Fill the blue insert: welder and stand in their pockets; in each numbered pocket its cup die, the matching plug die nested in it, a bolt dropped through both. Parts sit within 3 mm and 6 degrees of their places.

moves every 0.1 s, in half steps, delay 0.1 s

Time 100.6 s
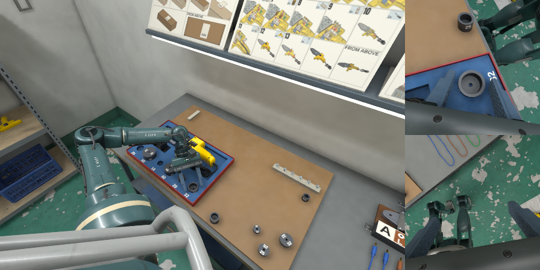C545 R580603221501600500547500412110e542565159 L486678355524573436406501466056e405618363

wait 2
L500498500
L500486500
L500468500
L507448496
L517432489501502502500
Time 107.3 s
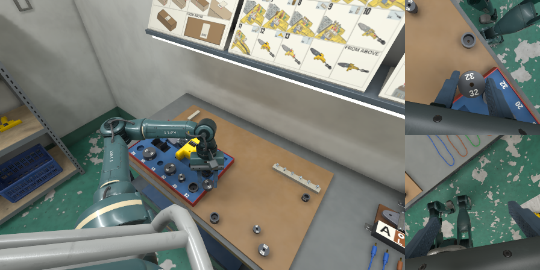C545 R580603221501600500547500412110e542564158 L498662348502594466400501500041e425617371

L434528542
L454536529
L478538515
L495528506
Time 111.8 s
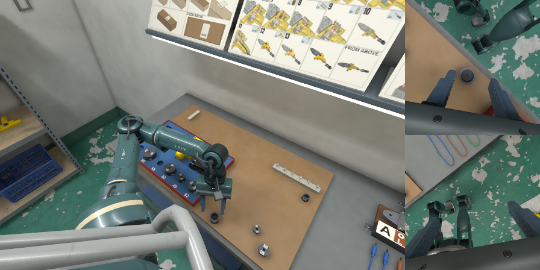C545 R580603221501600500547500412110e542564159 L504671326495594467401500517054e438618374

L502514499
hold
hold
hold
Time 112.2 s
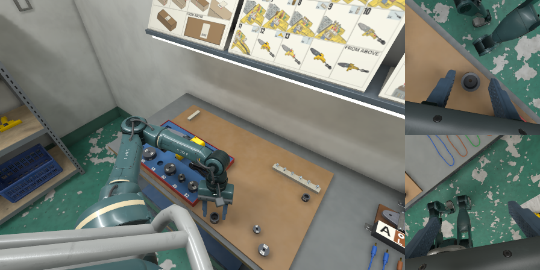C545 R580603221501600500547500412110e542564158 L505674325495594467401501517054e440619374

hold
L498514501498500501495
L499528503
L499532503500500500500
L500528500
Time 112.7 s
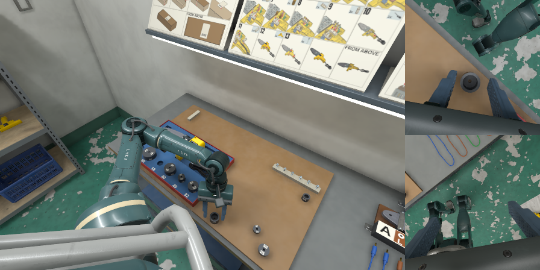C545 R580603221501600500547500412110e542564158 L505677325495594466401501517049e439620374

L500516500
hold
hold
hold
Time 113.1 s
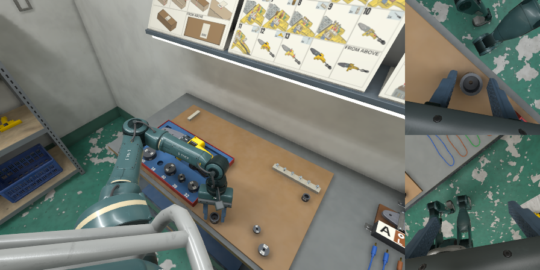C545 R580603221501600500547500412110e542564158 L505681325495594466401501517049e440621374

hold
L500500500500500500474
hold
hold
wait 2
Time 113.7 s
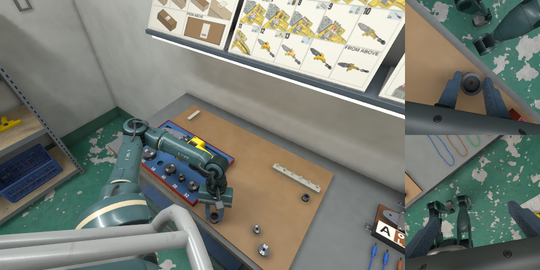C545 R580603221501600500547500412110e542564158 L505681325495594466401501517035e440621374

hold
L500488500
L500468500
L498446501
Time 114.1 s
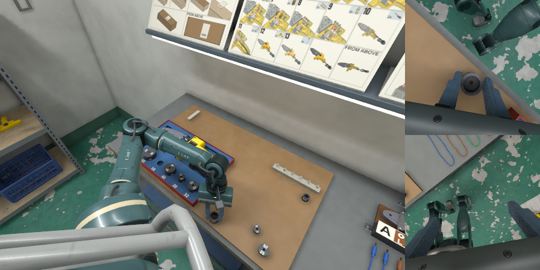C545 R580603221501600500547500412110e542564158 L505679325495594466401501517034e440621374

L495428503500498500500
L482428517500492500500
L459444540500482500500
L441466559498472501500
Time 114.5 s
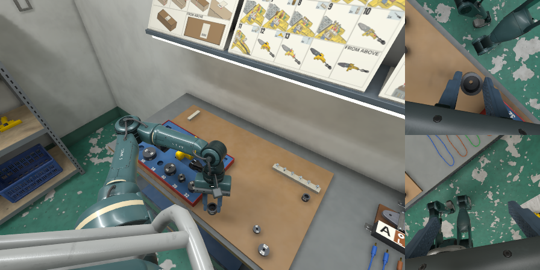C545 R580603221501600500547500412110e542564158 L502665328497594466401501513034e436618374

L431486569498466501500
L429498573501466502500
L427502571501466502500e400512449
Re500504500 L427500574501466502500e411516444
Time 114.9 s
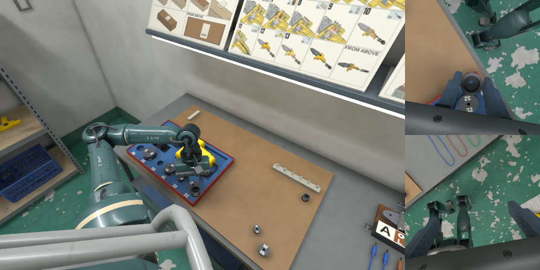C545 R580603221501600500547500412110e542564159 L487662343505594466401501487034e412618366

L429500573500466500500e422518442
L429500573500466500500
L427502574501466502500
L427502574501466502500
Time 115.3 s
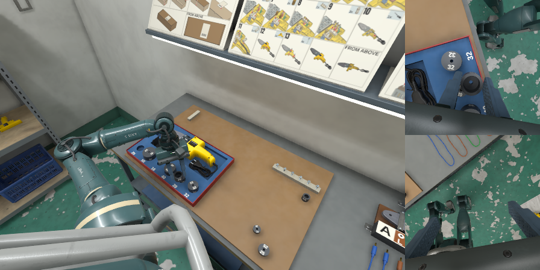C545 R580603221501600500547500412110e542564158 L471662359515594468408501462034e394621354

L429500573501466502500
L428500576501464502500e471510464
L428500576500464500500
L427500574500466500500
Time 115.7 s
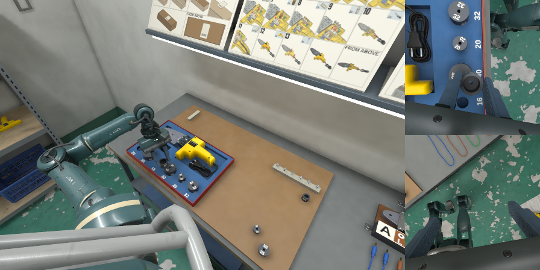C545 R580603221501600500547500412110e542565158 L455662376522594473421501438034e386623344

L427500574501466502500
L427500574501466502500e494500492
L428500576501466502500e500502500
L426500577501464502500e503500505
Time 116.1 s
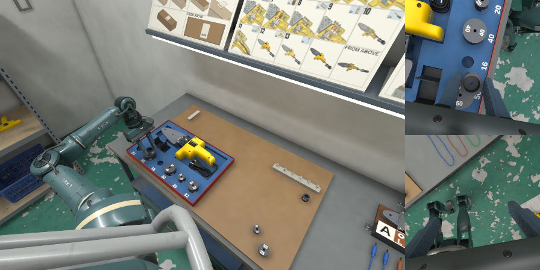C545 R580603221501600500547500412110e542565158 L438662392528594479440501420034e383623341

L428502576501466502500e508496512
L437516567502470499500e508496512
L449540554502476499500e508502512
L466552535501484502500e507506510
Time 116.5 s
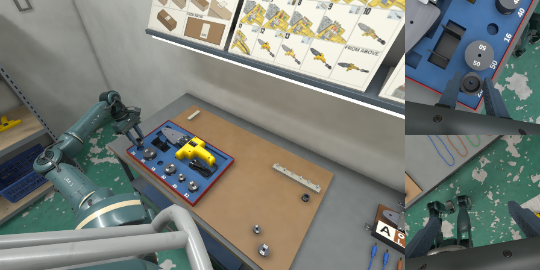C545 R580603221501600500547500412110e542565158 L423665407533593487461501408034e384622343

L487546516501492502500e503506505
L499532506e501504502
Le501506502
hold
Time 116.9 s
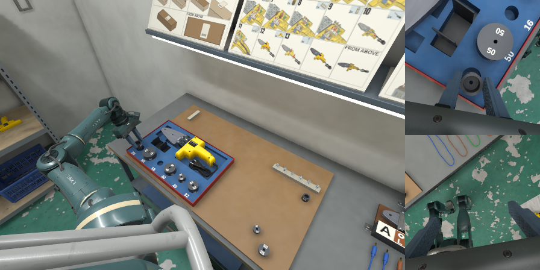C545 R580603221501600500547500412110e542565159 L420673411533594489466501406034e385623344

hold
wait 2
L502500499
L507502496
L509504496
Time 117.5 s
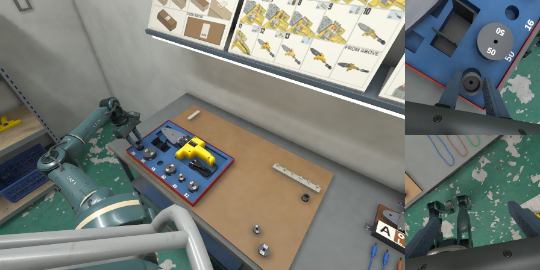C545 R580603221501600500547500412110e542565158 L420674411533594489466501406034e385624344

L506506498
L502510499
L500512500
L500512500
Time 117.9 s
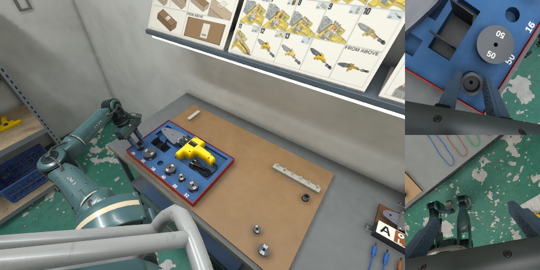C545 R580603221501600500547500412110e542565158 L422675410533594489466501406034e385624343

L500510500
L500510500
L500510500
L500510500
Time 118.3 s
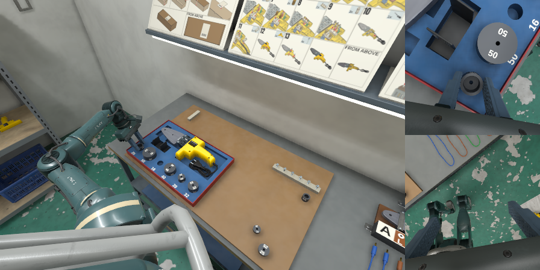C545 R580603221501600500547500412110e542565158 L422678410533594489466501406034e385624343

L500506500
hold
hold
L500500500500500500515
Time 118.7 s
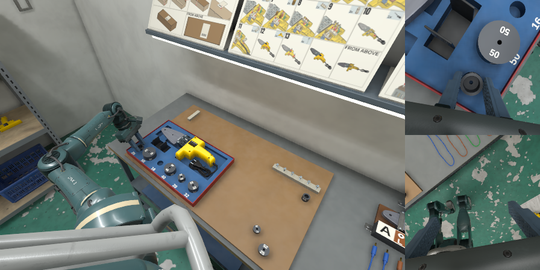C545 R580603221501600500547500412110e542565158 L422679410533594489466501406034e385625344

hold
hold
hold
hold
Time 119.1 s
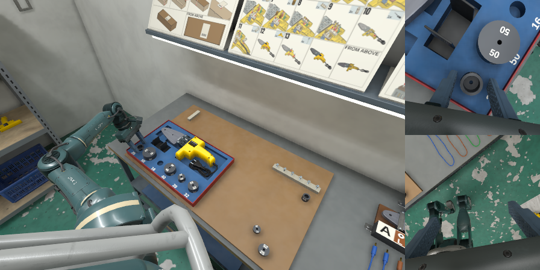C545 R580603221501600500547500412110e542565158 L422679410533594489466501406049e385625344

L500498500
L500486500
L500466500
L508446494
L522432485e496494493
